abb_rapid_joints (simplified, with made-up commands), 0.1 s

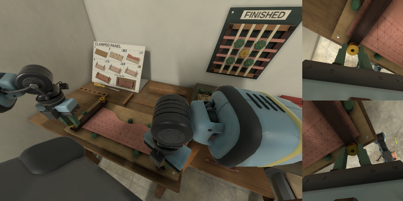R joints 129 2 -90 112 96 -88 122, 336 64 873, 0 0 -100, -21 -98 0, 28. L joints 107 110 -72 136 -84 89 -127, 284 460 872, -1 0 -100, 44 -90 0, 29. Torso joints 320. Base. Head 29 41. Camera 215 40 1228, 66 36 -66, 48 -88 0
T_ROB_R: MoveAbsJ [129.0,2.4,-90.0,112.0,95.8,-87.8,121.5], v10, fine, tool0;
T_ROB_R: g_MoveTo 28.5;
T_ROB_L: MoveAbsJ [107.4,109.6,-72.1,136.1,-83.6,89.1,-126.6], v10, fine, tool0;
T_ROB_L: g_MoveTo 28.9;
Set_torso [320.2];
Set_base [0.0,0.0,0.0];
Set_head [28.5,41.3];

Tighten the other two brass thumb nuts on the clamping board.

T_ROB_R: MoveAbsJ [129.4,2.4,-91.0,111.7,96.5,-86.7,148.5], v40, fine, tool0;
T_ROB_R: g_MoveTo 38.5;
T_ROB_L: MoveAbsJ [107.5,109.6,-72.9,136.1,-84.0,88.7,-154.2], v40, fine, tool0;
T_ROB_L: g_MoveTo 43.9;
Set_torso [323.0];
Set_base [0.0,0.2,0.0];
